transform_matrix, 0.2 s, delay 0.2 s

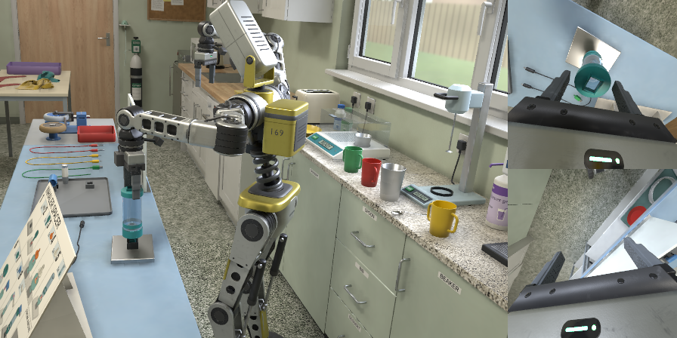R 363 -239 1251, 0 0 -100, 0 100 0, 110. L 212 507 1053, 0 0 -100, -75 66 0, 78. Base. Camera -599 1704 1595, 33 -89 -31, -93 -37 6
right matrix: -1.000 0.001 0.001 0.363 0.001 1.000 0.000 -0.239 -0.001 0.000 -1.000 1.251; gripper: 0.110
left matrix: -0.662 -0.750 -0.001 0.212 -0.750 0.662 -0.002 0.507 0.003 -0.001 -1.000 1.053; gripper: 0.078
base: 0.000 0.000 0.000

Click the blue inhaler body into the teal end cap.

right matrix: -1.000 0.001 0.001 0.364 0.001 1.000 0.000 -0.239 -0.001 0.000 -1.000 1.250
left matrix: -0.662 -0.750 -0.002 0.214 -0.750 0.662 -0.003 0.507 0.003 0.000 -1.000 1.068
